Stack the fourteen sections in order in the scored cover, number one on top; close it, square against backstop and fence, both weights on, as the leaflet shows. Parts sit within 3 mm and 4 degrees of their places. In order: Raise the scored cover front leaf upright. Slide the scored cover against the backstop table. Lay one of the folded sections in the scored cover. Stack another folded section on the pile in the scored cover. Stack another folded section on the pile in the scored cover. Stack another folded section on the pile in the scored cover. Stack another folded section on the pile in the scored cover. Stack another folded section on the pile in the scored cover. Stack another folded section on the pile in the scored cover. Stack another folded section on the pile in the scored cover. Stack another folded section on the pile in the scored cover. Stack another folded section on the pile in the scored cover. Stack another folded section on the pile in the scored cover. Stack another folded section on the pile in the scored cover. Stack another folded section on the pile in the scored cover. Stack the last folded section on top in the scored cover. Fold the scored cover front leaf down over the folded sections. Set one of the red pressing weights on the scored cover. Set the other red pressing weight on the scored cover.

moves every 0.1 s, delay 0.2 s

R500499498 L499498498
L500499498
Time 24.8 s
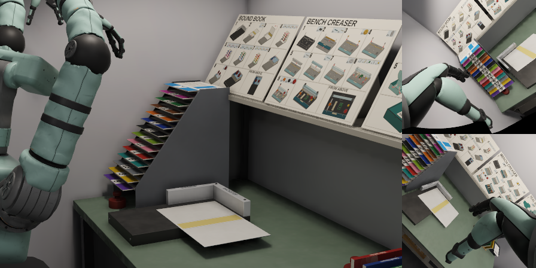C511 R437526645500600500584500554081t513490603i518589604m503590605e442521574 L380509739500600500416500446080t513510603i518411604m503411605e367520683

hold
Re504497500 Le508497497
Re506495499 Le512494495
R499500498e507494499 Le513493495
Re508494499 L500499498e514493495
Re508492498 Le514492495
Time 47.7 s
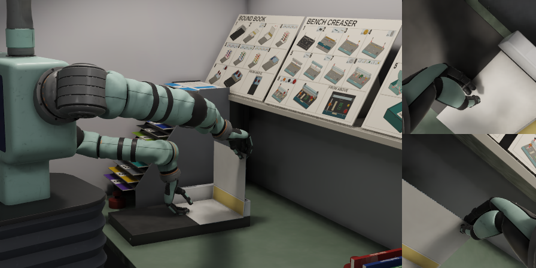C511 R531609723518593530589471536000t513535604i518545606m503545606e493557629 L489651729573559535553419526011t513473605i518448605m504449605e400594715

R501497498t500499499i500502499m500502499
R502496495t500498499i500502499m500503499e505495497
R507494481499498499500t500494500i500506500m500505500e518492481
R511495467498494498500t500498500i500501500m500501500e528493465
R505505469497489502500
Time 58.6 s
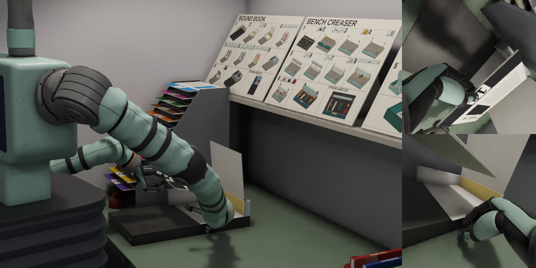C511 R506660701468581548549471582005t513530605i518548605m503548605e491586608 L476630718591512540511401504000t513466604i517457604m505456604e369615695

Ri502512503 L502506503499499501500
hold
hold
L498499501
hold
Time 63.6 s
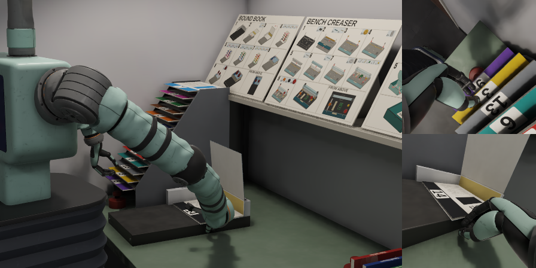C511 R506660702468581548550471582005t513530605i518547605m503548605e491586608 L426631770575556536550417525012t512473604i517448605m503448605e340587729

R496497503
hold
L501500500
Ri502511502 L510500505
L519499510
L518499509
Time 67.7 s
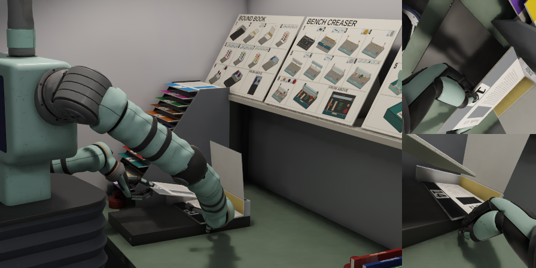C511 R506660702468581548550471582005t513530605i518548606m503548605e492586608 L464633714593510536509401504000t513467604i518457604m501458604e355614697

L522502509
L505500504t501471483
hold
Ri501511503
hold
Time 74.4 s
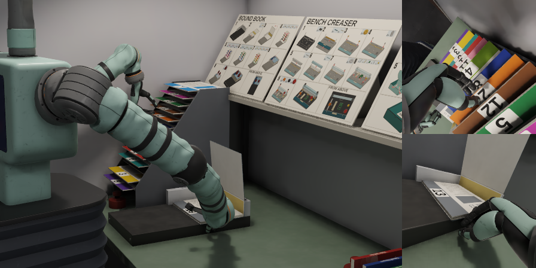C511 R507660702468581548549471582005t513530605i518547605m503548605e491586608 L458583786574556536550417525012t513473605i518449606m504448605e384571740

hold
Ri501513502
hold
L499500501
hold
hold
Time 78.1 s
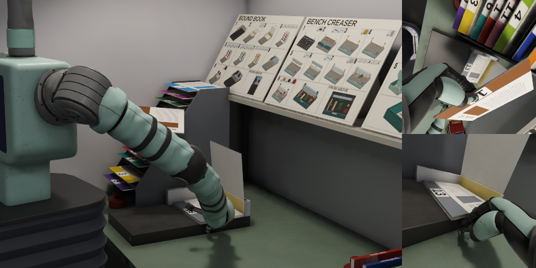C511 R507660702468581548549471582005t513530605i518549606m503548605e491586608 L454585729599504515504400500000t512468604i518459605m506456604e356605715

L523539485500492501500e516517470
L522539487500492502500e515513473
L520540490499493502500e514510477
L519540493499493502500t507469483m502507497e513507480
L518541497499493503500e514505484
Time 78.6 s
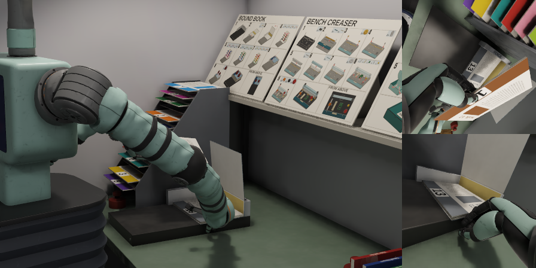C511 R507660702468581548549471582005t513530605i518548605m503548605e491586608 L467607720595507530507400502000t511468604i517459605m502456604e365614699

L517542499499493503500e515503487
L516543501498493504500e516501492
L515540502498494503500e515497504
Ri501512503 L508524503499496502500e509496508
L500507503
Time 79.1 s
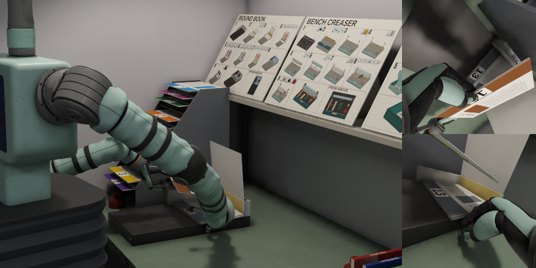C511 R507660702468581548549471582005t513530605i518548605m503548605e491586608 L478630719590513542512401505000t511468604i517459605m504456605e373615695

Lt508468482
hold
hold
hold
L499499502
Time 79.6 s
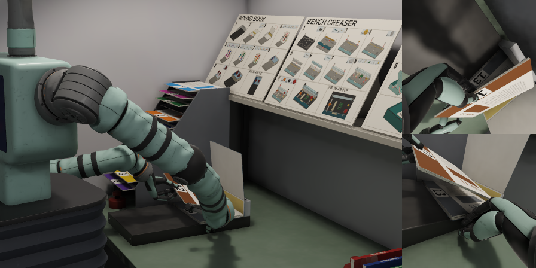C511 R507660702467581548549471582005t513530605i518549606m503548605e491586608 L480635719589514544513401506000t511468604i517459605m504456605e374614696

Ri502511501
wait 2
L498499501
hold
Ri501512503 L500502502497499501500
L503508504491498504500
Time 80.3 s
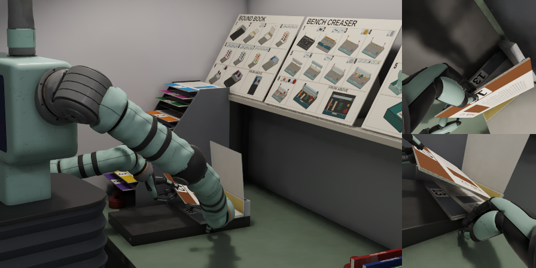C511 R507660702467581548549471582005t513530605i518548605m503548605e491586608 L480635720589514544513401506000t511468604i517459605m504456605e374614696

L506513506488499507500
L507515507488499508500
L508514508490499510500e521489516
L508513509493501512500e525486519
L508511509496501513500e527486512
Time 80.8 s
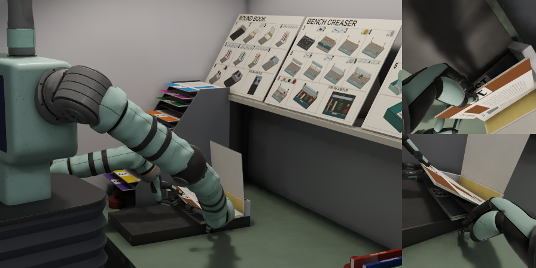C511 R507660702467581548549471582005t513530605i518548605m503548605e491586608 L483642722585532542523406524000t512468604i517459605m504456605e380612698

Ri502511502 L508508508499501512500e527486508
L509506507500501511500e526484510
L508505506501500511500t508470483i498521488e526481512
L505502505500500509500t504484493i499512495m500504498e522484509
L502500504499500506500t499501500i500501500m500501500e514490504
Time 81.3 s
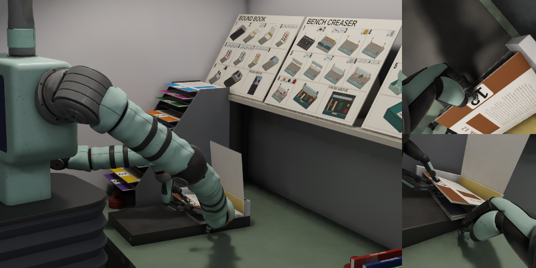C511 R507660702467581548549471582005t513530605i518548605m503548605e491586608 L489649726575553540546415527000t513466604i518456606m504455605e396602706

L499499503499500504500t499502500i500500499m500499499
L499499502498500503500t500502500i500501499m500499499
L500499502498500503500t500502500i500500499m500498499
L500498502498500503500t500502500i500499499m500497500
L499498501498500503500t501505500i500494499m500495500e507493504
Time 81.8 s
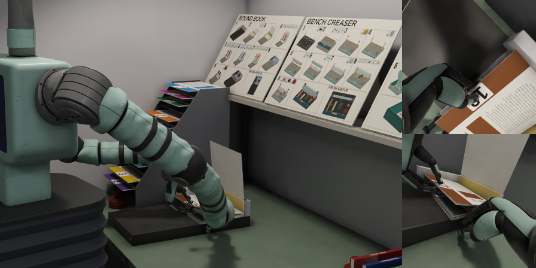C511 R507660702468581548549471582005t513530605i518548605m503548605e491586608 L490649727570560538553420528003t512469604i518454606m504453605e401599707

L499499501498500503500i500493499
Ri501511502 L487498505t501502501i500494500
L465498511499500501500m499500500
L462499511i500500501
L479499506i500502500
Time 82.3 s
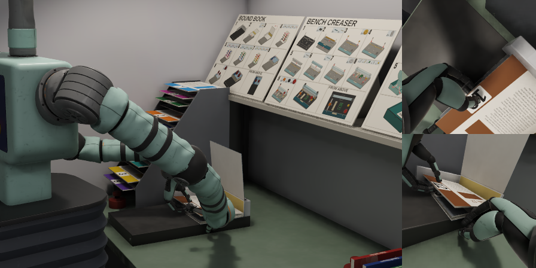C511 R507660702467581548549471582005t513530605i518548605m503548605e491586608 L483649729567564537557424531013t513474605i518447605m504448605e396600711

Li500502500
Ri501512503
hold
hold
L498499501
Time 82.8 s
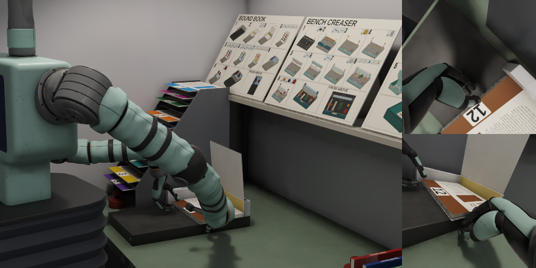C511 R507660702467581548549471582005t513530605i517548606m503548605e491586608 L478649731567565537557424531012t513473605i518448605m503449605e392601712

Ri502511502
L498499500
hold
Ri502510501
hold
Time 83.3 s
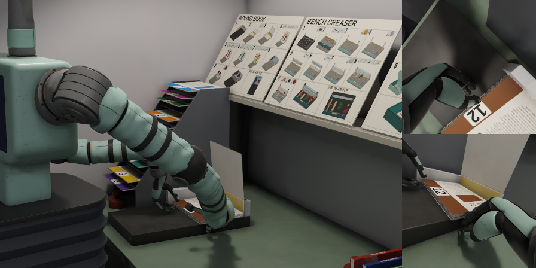C511 R507660702467581548549471582005t513530605i518548605m503548605e491586608 L478649730567565537557424531012t513473605i518448605m503449605e392601712

L499498500
L500491492499502503500
L499482485499504505500
L487475493503503501500
Ri501512503 L472471504507502497500
L464470510508501495500
L463470512508501494500e462506507
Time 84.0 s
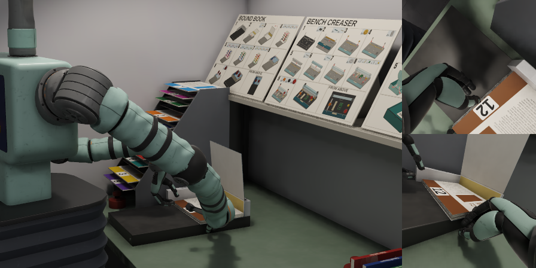C511 R507660702467581548549471582005t513530605i518548605m503548605e491586608 L475641727567565536560424526012t513473605i518448605m503449605e387602713

L463470513508501493500
L464470514508500494500
L466473517507500495500
L469476522505500495500
L472479528502500497500e473490511
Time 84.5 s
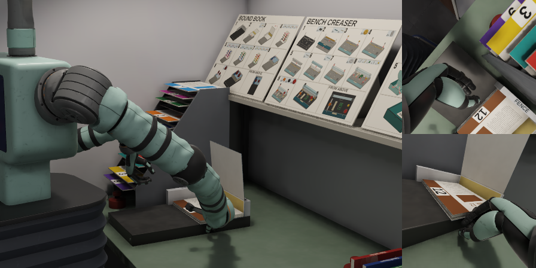C511 R507660702467581548549471582005t513530605i518548606m503548605e491586608 L455624733574551543551415513012t513473605i518448605m503449605e366603718

Ri502510502 L476483533499500499500e478489511
L480487539495500500500e484485514
L483490544493499501500e489483516
L485492545493499501500e494484515
L487493543494500501500e498485513
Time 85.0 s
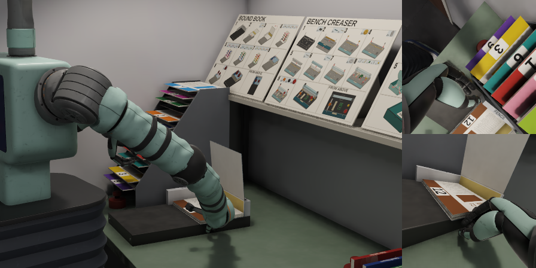C511 R507660702468581548549471582005t513530605i518548606m503548605e491586608 L442615751576550542548414514012t513473605i518448605m503449605e354595726

L490495538495500501500e503487511
L493497533496499501500e507490509
L497499528497499501500e509493507
L500500522e510496506
L500500513e507498503
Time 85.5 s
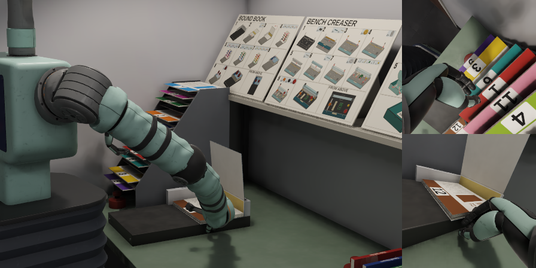C511 R507660702468581548549471582005t513530605i518548606m503548605e491586608 L438613771575555537550417524012t513473605i518448605m503449605e355590731

Ri501511501
hold
hold
hold
Ri502512503
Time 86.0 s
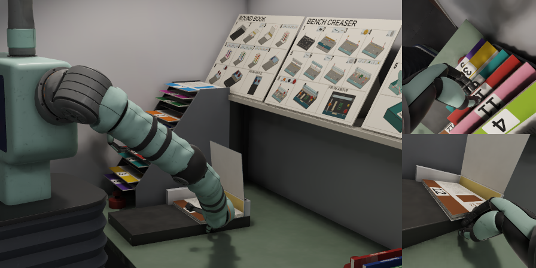C511 R507660702468581548549471582005t513530605i517547604m503548605e491586608 L438613777574556537550417524012t513473605i518448605m503449605e357588732

hold
hold
L499499500
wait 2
Ri501512503 L510500506
L520500511
L519499510
L512498506t500496499i500502500m500502500
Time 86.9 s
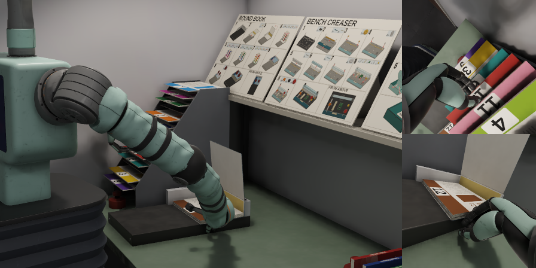C511 R507660702468581548550471582005t513530605i518549605m503548605e491586608 L441613778574556537550417525012t513473605i518448605m503449605e362587733

L505499503500500499500t500494499i500504500m500504500
Ri502512503 L500499501501500498500i500504500m500504500
L498499500502500496500t500496500i500505500m500505500
L498499500503500494500t500499500i500505500m501500500
Ri502511501 L499499500503500494500t500496499i500503499m500501499
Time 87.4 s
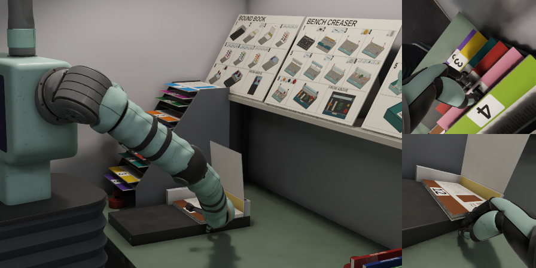C511 R507660702468581548549471582005t513530605i518548606m503548605e491586608 L446613781575554537549416524004t513468604i518452605m503452605e365588733

L497499500503500493500t502483493i499510495m500505497
Ri502511501 L489500496505500489500t503473486i498516491m500509495e480516486
L480500491507500485500t504472484i498518490m501510495e468522477
L472501487508500484500t503474485m501510495e459522471
L467501485508500484500t503474486e456520465
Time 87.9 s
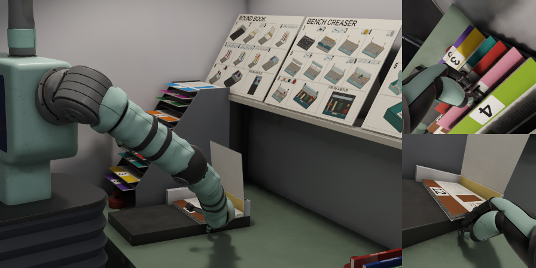C511 R507660702467581548549471582005t513530605i518547605m503548605e492586608 L444613779583538541534408517000t514465603i521455605m503454604e355595726

L462501483508500483500i496518491e453517460
L459500481508500484500m500509496e445504462
L458499479507500486500e440488470
Ri501512503 L460498477506501489500e441476477
L472498466503507493500e448465489
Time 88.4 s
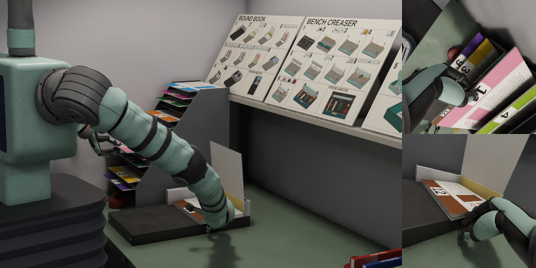C511 R507660702468581548550471582005t513530605i518548605m503548605e491586608 L425613770589506545505400502000t513466604i519456604m503455604e326599707

L486496455501514497500t504472484i498516491e457455503
L499496451499517500500e472454514
L509497450499518501500e487462520
L517497450499516502500e499474522
Ri502511502 L521498451499513503500e509488521
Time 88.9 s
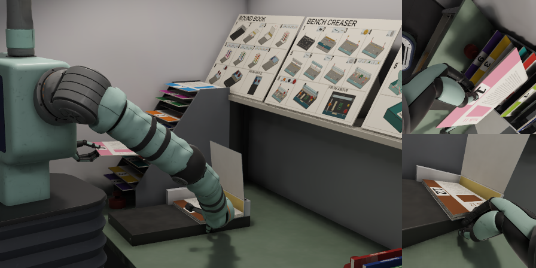C511 R507659702468581548550471582005t513530605i517549606m503548605e491586608 L416611747596498526498400499000t513466604i518456604m503456604e307578709

L526498453499508503500e518507516
L530500457499503504500e527531505
L534505469499498503500e536548494
L537511481500494501500e543553486
Ri502511501 L538514487500492501500e547548483
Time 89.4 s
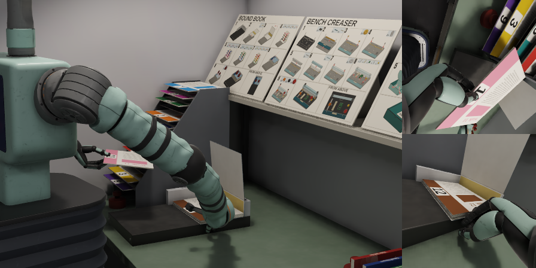C511 R507660702468581548550471582005t513530605i518548606m503548605e491586608 L429611723599503512503400500000t513466604i517456604m503456604e314583714

L538514490499492502500e547539482
Ri502511502 L537515492499493502500e546531482
L536516495499493502500i499515492m501506497e545525482
L535517498499492502500
L535517500499492502500
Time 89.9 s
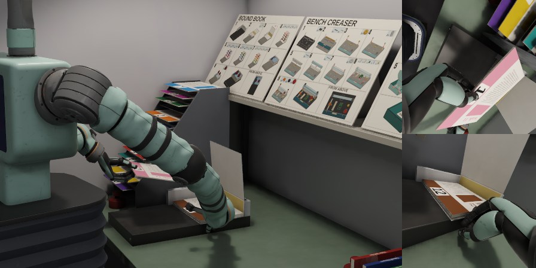C511 R507660702468581548550471582005t513530605i518548605m503548605e491586608 L453620716596506526506400502000t513466604i517456604m503456604e345610703

L534518502499493503500
L533518505499493503500
L533518509499493503500e540503492
L530517510499493503500
L517510507499496502500
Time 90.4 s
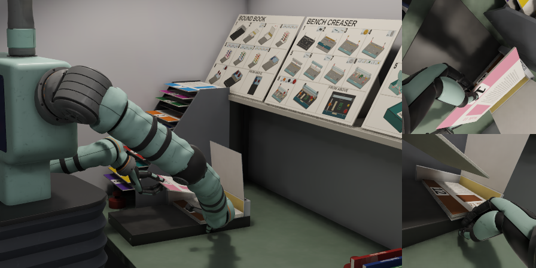C511 R507660702468581548549471582005t513530605i518548605m503548605e491586608 L473631717591511539511401504000t513466604i518456604m504456604e368614697

L503503503
hold
hold
Ri501511502
hold
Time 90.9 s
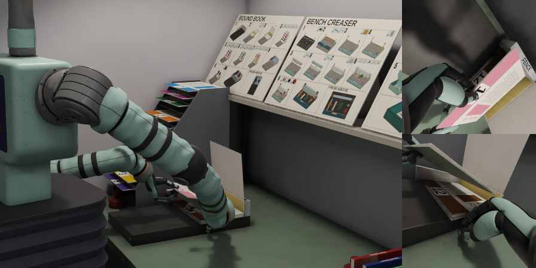C511 R507660702468581548549471582005t513530605i518548605m503548605e491586608 L480635719589514543513401506000t513466604i518456604m504456604e373614696

Ri501511503 L498499502
L498499503
Lt503471483
hold
hold
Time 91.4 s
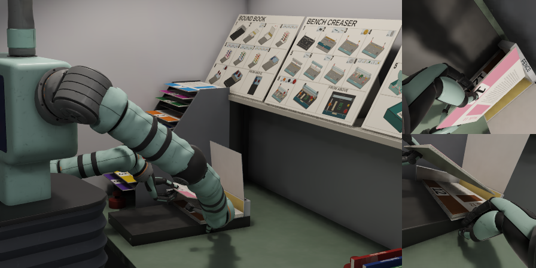C511 R507660702467581548549471582005t513530605i518549606m503548605e491586608 L480635720589514543513401506000t513466604i518456604m504456604e373614697

Ri501510501 L504506504497499507500
L510514508494499514500
L512517510493500516500e533488511
L512517510492500516500e533484517
L511513510493500514500e531482518
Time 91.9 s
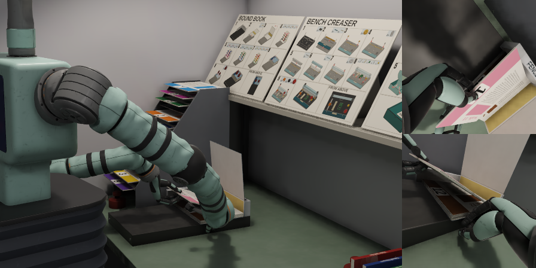C511 R507660702467581548549471582005t513530605i517548605m503548605e491586608 L484641723585532542529405513000t513466603i518456604m504455604e383611699

Ri502511502 L510509510493500512500e529481516
L509507509494500510500e527482511
L508506507495500509500t502480490i499514494m500507497e525483509
L505502505496500507500t501493498i500505498m500503499e518487506
L501499503497500504500t500501500i499500499m500500499e510492502
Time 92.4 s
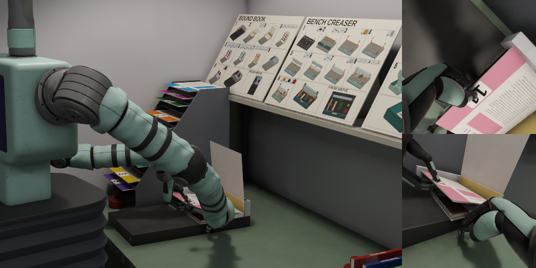C511 R507660702468581548549471582005t513530605i518548605m503548605e491586608 L490648727575555537549416524000t512464603i519453605m503453605e398601707

L499498502498500503500t500502500i498500499m500500499
L499498502499500503500t500502500i499500499m500499499e507493504
L499498502499500503500t500503500i500499500m500499500e506492507
Ri501511503 L499498501498500503500t500503500i500498500m501498500e506493505
L499498501498500503500e507494502
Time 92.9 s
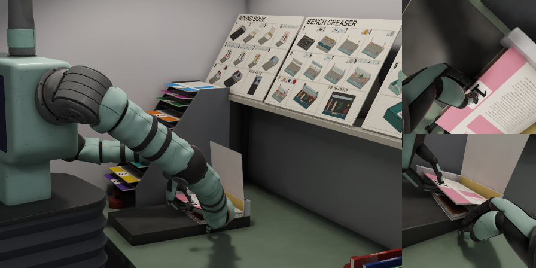C511 R507660702467581548549471582005t513530605i518548605m503548605e491586608 L490648727571561535555421526003t512467603i518451605m503451605e402598709

L495499502498500502500
L477498508499500501500
L460498512i500501500
L469499509
Lt500502501
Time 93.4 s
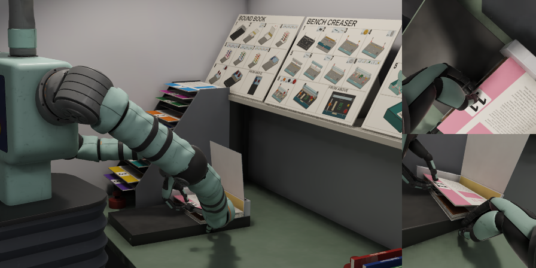C511 R507660702467581548549471582005t513530605i518548606m503548605e491586608 L482648730569564534558423528007t512469603i518449605m504449605e394600712

L498499502t500503501i500499500m499500500
Ri502510502 L499499501
L499497499t501502501
Ri502510501 L500487491500500501500
L501475486501500501500m500499500
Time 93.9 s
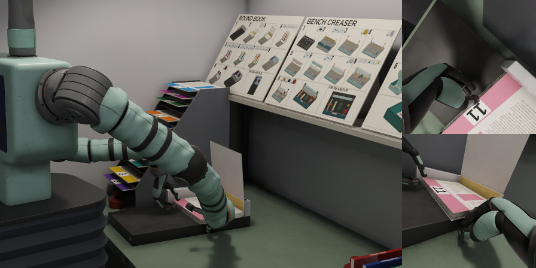C511 R507660702467581548549471582005t513530605i518548606m503548605e491586608 L479648731569564534558423528010t512472604i518449605m503449605e392600713

L494464496504500499500
L485457509506501497500
L480454516507501496500e484498513
L479453518507500495500e485496512
Ri501511503 L480454518507500495500e486493514
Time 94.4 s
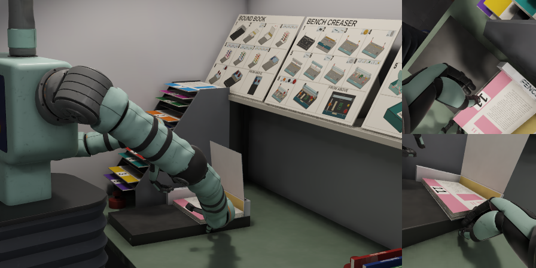C511 R507660702467581548549471582005t513530605i518548605m503548605e491586608 L475628731571559538556420521011t513473605i518449605m503448605e388599717

L481454518507500496500e488491516
L481455519507501496500e490489516
L483455522506501496500e491486517
L486458527503500497500e495482518
L490462531e499480519
